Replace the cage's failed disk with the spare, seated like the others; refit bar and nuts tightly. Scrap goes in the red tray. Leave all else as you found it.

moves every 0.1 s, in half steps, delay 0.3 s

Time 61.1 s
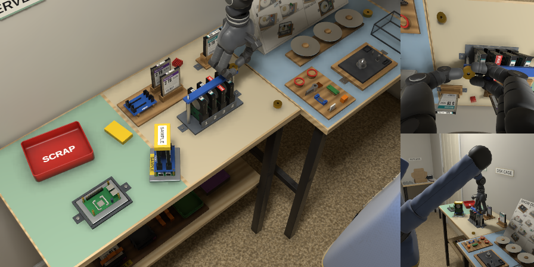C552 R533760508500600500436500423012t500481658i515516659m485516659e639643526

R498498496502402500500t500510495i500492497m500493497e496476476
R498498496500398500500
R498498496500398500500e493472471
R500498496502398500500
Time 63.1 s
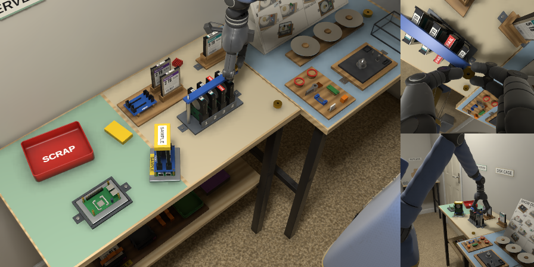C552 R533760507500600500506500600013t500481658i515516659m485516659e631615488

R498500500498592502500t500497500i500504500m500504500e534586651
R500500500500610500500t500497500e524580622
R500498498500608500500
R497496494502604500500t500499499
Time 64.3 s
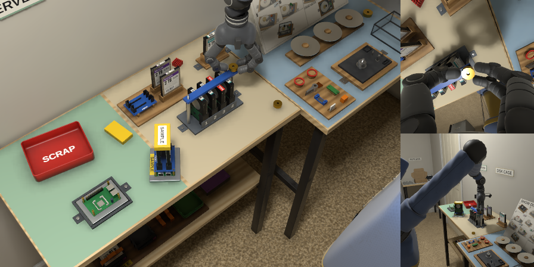C552 R532760508500600500600500491024t500476659i515523660m485522660e638638521

R500498498500594500500e497512508
R500498498500592500500
R502498498500594500500e498524518
R502500498500598500500
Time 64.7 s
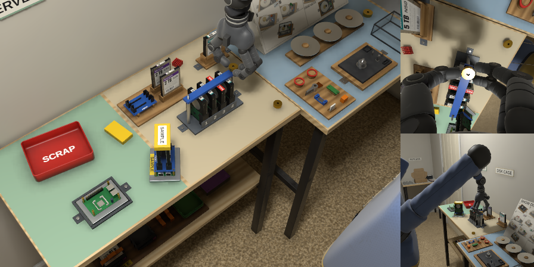C552 R532760508500600500569500428024t500476659i515523660m485522660e638642525

R502498498500602500500
R500498496500602500500e496530522
R500498496500600500500
R500498496500602500500e496526516
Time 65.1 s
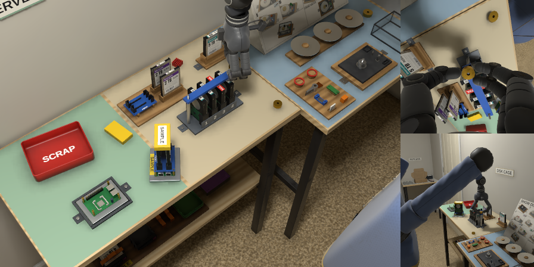C552 R533760508500600500504500400024t500476659i515523660m485522660e638648530

R502500498500602500500
R502496498500598500500
R502498496500598500500e496526516
R500498496500598500500
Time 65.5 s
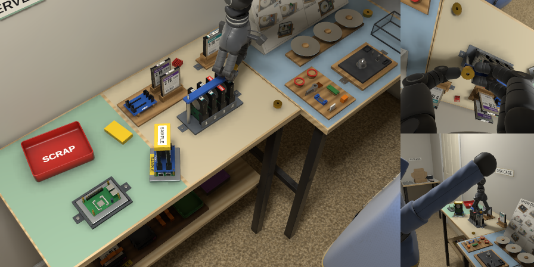C552 R533760508500600500436500423024t500476659i515523660m485522660e638653533

R499498494500598500500
R499498494500594500500e498500498
R500498496500590500500e501484490
R500494496502590500500t500505500i500495500m500496500
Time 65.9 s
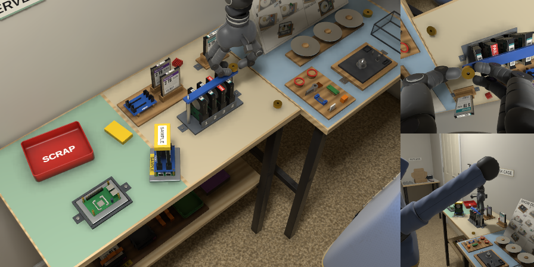C552 R533760508500600500401500484024t500476659i515523660m485522660e637658537

R500498496500594500500e497522512
R498500498500584502500t500505500i500495500m500496500
R498500498500550500500t500500499i500500499m500501500
R498498496500516500500t500508495i500494497m500495497
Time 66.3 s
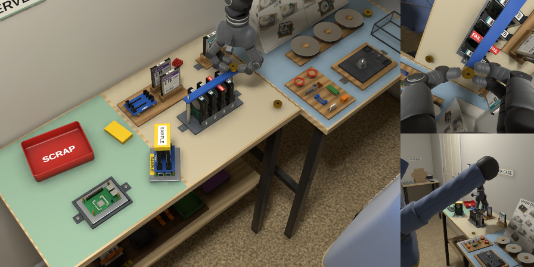C552 R533760508500600500413500550018t500479659i515519660m485520660e637658536

Rt500517489i500486492m500487493
Rt500524484i500481489m500481489
R498496498500488500500t500522486i500483491m500484492e501482490
R498496498500454500500t500522487i500483492m500484493e503454472
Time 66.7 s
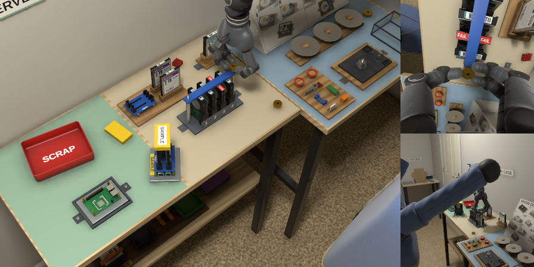C552 R533760508500600500427500568013t500481657i515516658m485516658e637660537

R498494500502422500500t500520489i500485494m500486494
R498496500500404500500t500519489i500486494m500487494e502468480
R498498500500398500500t500516490i500488494m500488494
R498496500500394500500t500513493i500490496m500491496e500474480
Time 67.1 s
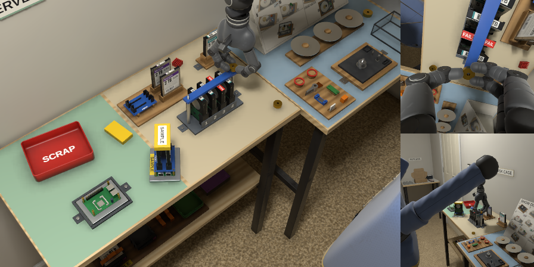C552 R533760508500600500410500544011t500482658i515515659m485515658e638653533

R498498498500396498500t500511494i500492497m500493497
R498498498500394498500t500510495i500494497m500494497e498474478
R498498498500396500500t500509495i500494497m500495497
R498498498502398500500t500508496i500495498m500495498
